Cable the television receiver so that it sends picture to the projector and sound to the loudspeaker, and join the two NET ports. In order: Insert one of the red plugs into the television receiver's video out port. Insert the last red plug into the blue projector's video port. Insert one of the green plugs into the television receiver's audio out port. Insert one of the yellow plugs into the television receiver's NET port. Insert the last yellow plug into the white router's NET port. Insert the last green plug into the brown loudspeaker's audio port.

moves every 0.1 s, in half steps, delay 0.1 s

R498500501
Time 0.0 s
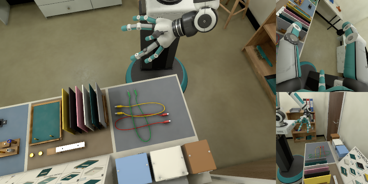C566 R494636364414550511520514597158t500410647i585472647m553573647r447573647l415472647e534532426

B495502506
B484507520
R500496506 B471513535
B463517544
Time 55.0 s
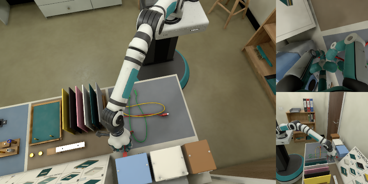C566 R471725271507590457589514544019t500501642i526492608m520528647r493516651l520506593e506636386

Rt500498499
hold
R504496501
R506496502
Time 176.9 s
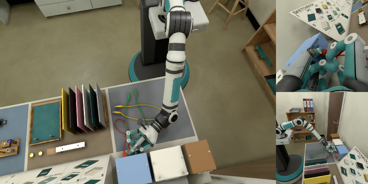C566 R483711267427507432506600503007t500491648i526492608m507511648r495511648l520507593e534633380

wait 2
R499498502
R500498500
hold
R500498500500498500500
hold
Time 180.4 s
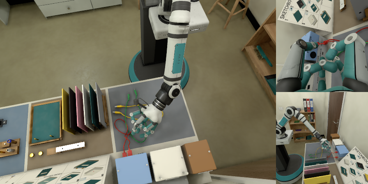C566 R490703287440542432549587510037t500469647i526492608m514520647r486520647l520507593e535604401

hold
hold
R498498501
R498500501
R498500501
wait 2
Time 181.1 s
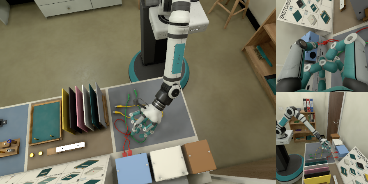C566 R490704287440542432549587510037t500469647i526492608m514520647r486520647l520507593e535604401

hold
R499494502
R499486502e501490498
R499476502e501478496
R499466502e501468496
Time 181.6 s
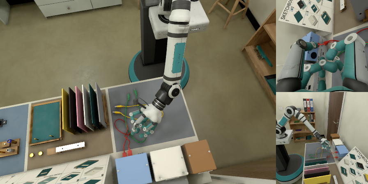C566 R490701287440542432549587510037t500469647i526492608m514520647r486520647l520507593e535601401

R499456502e500462500
R499446502e501456504
R499448502e501456502
R499456502e501460498
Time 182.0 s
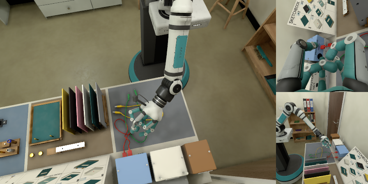C566 R490691287440542432549587510037t500469647i526492608m514520647r486520647l520507593e535594401

R499458502e501462498
R499458502e501462498
R499460502e501462496
R499456502e501460498
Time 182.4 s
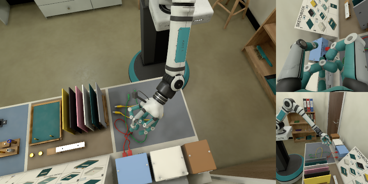C566 R490681287440542432549587510037t500469647i526492608m514520647r486520647l520507593e535583401

R499458502e501462498
R499460502e501462498
R499460502e501462498
R499456502e501460498
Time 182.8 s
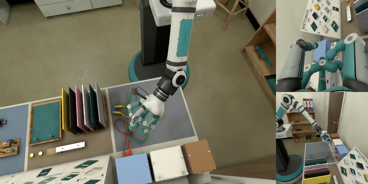C566 R490674287440542432549587510037t500469647i526492608m514520647r486520647l520507593e535576401

R499456502e501460498
R499458502e501460498
R499458502e501462498
R499462502e501464496
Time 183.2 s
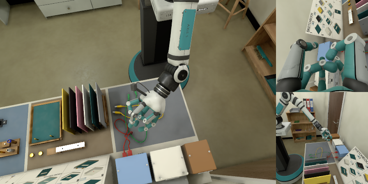C566 R490664287440542432549587510037t500469647i526492608m514520647r486520647l520507593e535567402

R499468502e500468492
R498480501e500478492
hold
R499498502
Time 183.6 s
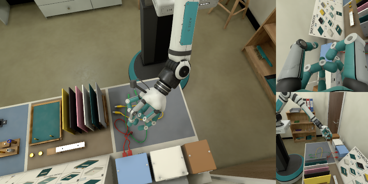C566 R490659287440542432549587510037t500469647i526492608m514520647r486520647l520507593e535559400

hold
hold
hold
B500498500
B502490500
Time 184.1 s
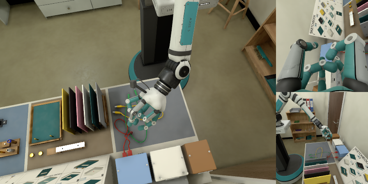C566 R490659287440542432549587510037t500469647i526492608m514520647r486520647l520507593e534559401

B505475499
B508460499
B510452499
B510452498
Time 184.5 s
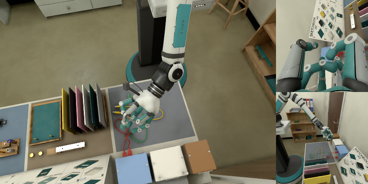C566 R478659282439542432549587510037t500469647i526492608m514520647r486520647l520507593e519560394

B508459498
B505471499
B502488500
hold
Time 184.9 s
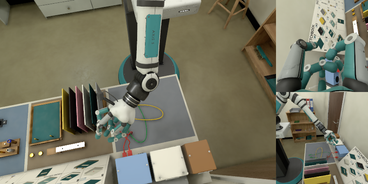C566 R461659276439542433549586510037t500469647i526492608m514520647r486520647l520507593e507559390

hold
hold
hold
hold
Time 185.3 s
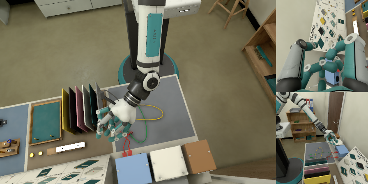C566 R463659277439542433549587510037t500469647i526492608m514520647r486520647l520507593e507559390

hold
hold
hold
R501506511501508498500
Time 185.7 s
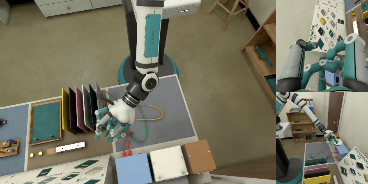C566 R462659277439542433549587510037t500469647i526492608m514520647r486520647l520507593e507559390

R505516520500518494500
R507524527500526492500
R507526533501530490500
R509528536501534488500
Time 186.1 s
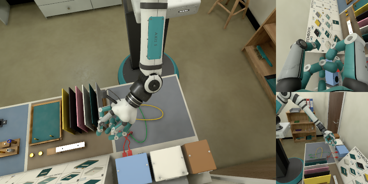C566 R463663281432545442554584502037t500469647i526492608m514520647r486520647l520507593e510561388

R508532538501534488500
R509532536501534490500
R507530535501536490500
R508532538501534488500
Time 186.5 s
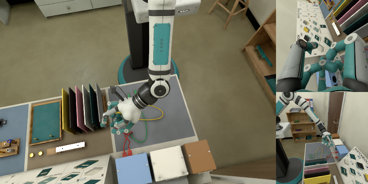C566 R465670289424551459559580490037t500469647i526492608m514520647r486520647l520507593e513564385

R508532538501534488500
R506530537501534488500
R507530535501534488500
R507532535501534490500
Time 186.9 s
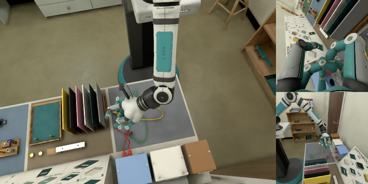C566 R466677297421558480562574474037t500469647i526492608m514520647r486520647l520507593e514568382

R507532535501534490500
R507532535501534488500
R507530535501534488500
R506530537501534488500
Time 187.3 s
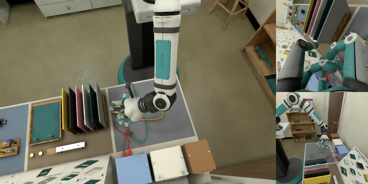C566 R469686306425566503558569457037t500469647i526492608m514520647r486520647l520507593e514574377

R506532537501534488500
R504532537501534488500
R504532537501534488500
R505530535501534488500
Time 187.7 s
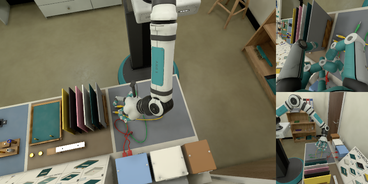C566 R470694315434572523551564443037t500469647i526492608m514520647r486520647l520507593e512578374

R504530537501534488500
R504532537499534489500
R506532537501534490500
R506532537501534488500
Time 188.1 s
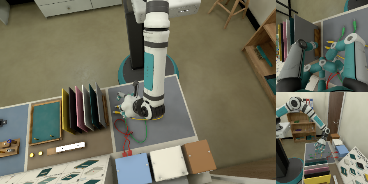C566 R472701323449577538540561431037t500469647i526492608m514520647r486520647l520507593e508583372

R504532537499534487500
R504532537501534488500
R504532538501534488500
R504530538501534488500
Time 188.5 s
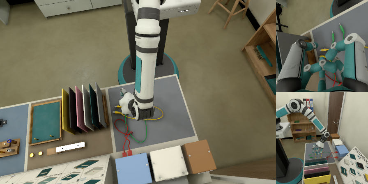C566 R474709331468580550526559423037t500469647i526492608m514520647r486520647l520507593e503586371

R504530538501534488500
R504530537499532487500
R506528533499530489500
R503522528500524492500
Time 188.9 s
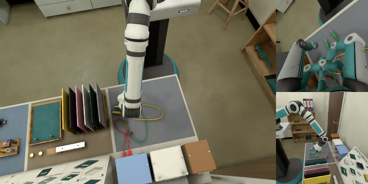C566 R476716339488582556511557419037t500469647i526492608m514520647r486520647l520507593e496589371

R503516519502516494500
R501508511501510498500
hold
hold
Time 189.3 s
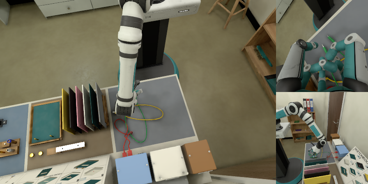C566 R477719343497582557503557418037t500469647i526492608m514520647r486520647l520507593e494590371

Rt500509501m499499491r500498491l490496508
Rt500526501m501501469r499500468l468489515
Rt500526500m501502467r498502466l457486514
Rt500520498m504505474r496505474l467490509
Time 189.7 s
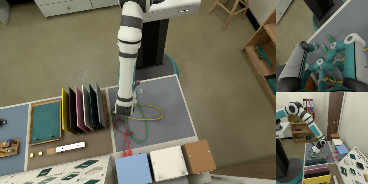C566 R477719343497582557503557418021t500485650i526492608m512517627r488516627l503501603e494590371

Rt500510497m503504492r498504491l480494504
Rt500506498m502503497r498503497l492497501
Rt500502499m501501498r499502498l495498500
hold
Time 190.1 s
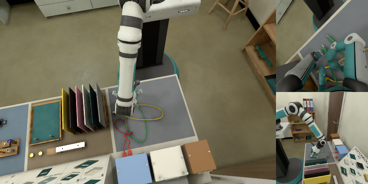C566 R477719342497582557503557418019t500500647i526492608m516521611r485521610l476492608e494590371

Rm500500498
Rt500496500m495494503r504494503
Rt500484505m495494503r504494503
Rt500484505m501502506r499501506
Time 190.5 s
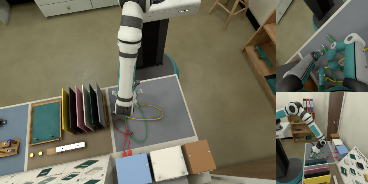C566 R477719342497582557503557418017t500498647i526492608m514519611r486520611l474491608e494590371

Rt500484504m505506508r496505507
Rt500488502m505507508r496506508
Rt500493500m503504507r497504506
Rt500499498m502503506r498503506
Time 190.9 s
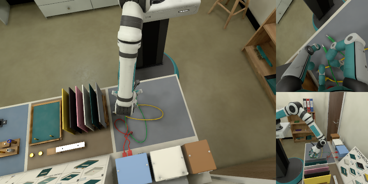C566 R477719342497582557503557418038t500477652i526492608m517524620r483524620l474491608e494590371

Rt500504497m502503506r498503506
Rt500506496m502503506r498503506
Rt500507496m502503505r498503505
Rt500505496m503503505r498503505
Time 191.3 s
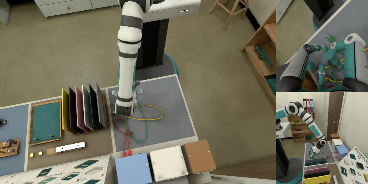C566 R477719343497582557503557418040t500483647i526492608m520527628r480527627l474491608e494590371

Rm503503505r498503505
Rm503504505r498503505
Rm502504505r497504505
Rt500499501m502504505r497504505
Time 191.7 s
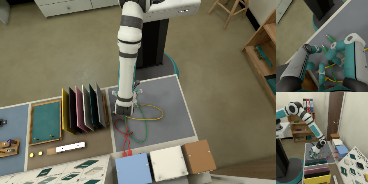C566 R477719342497582557503557418045t500486645i526492608m523532634r478531633l474491608e494590371

R501498502m503504504r497504504
Rm503504504r497504504
Rm503504504r497504504
Rm503504504r497504504
Rm503504504r497504504
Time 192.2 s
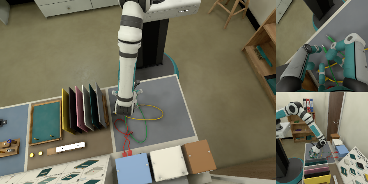C566 R477719343497582557503557418057t500485646i526492608m528539641r472538641l474491608e494590371

Rm504505503r497504503
Rt500523489m495493503r505493503
Rt500528479m495493503r505493503
Rt500527477m495493503r505493503
Rt500517482m495493503r505493503
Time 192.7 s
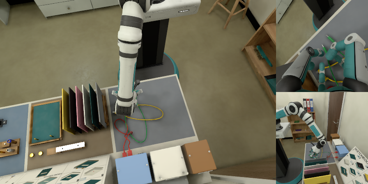C566 R477719343497582557503557418046t500504636i526492608m526536645r474536644l474491608e494590371

Rm495493502r505493502
Rm495493502r505493502
Rm494492501r505493501
Rm493491500r506492500
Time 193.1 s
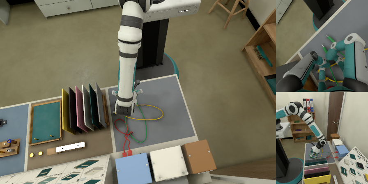C566 R477719343497582557503557418044t500520618i526492608m521528648r480528648l474491608e494590371

Rm492489498r507490499
hold
hold
R499518504499498498500
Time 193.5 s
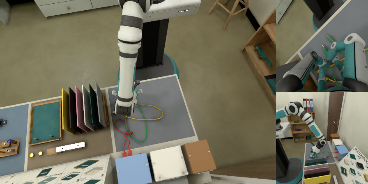C566 R477719343497582557503557418028t500521618i526492608m513518647r486519647l474491608e494590371

R498536506499496498500
R499538504
R499530502
R499516502
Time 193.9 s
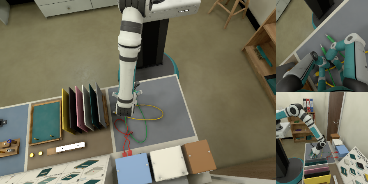C566 R476726343497582557505557418025t500521618i526492608m512517647r488517647l474491608e493595369

R499504502t500500499
hold
hold
Rt500500501m497496500r503496500
hold
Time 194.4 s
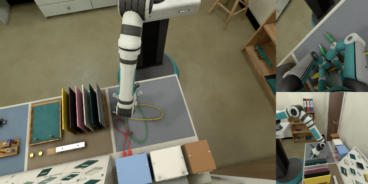C566 R476728343497582557505557418024t500521617i526492608m511516647r488516647l474491608e493596369

Rm497495500r503495500
Rm496494498r504494498
Rt500500498m495493497r505493497
Rm494494497r506493496
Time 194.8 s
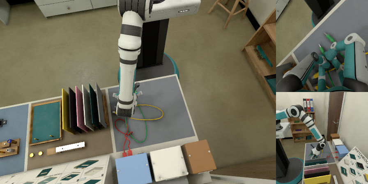C566 R476728343497582557505557418016t500521618i526492608m509509646r490510647l474491608e493596369

Rr507496497
Rm494499498
Rr506499498
Rt500500501m494501499
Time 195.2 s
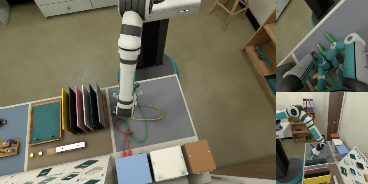C566 R476728343497582557505557418014t500521616i526492608m509507646r490508647l474491608e493596369

Rt500500502r506498497
hold
R499496502
R499480502
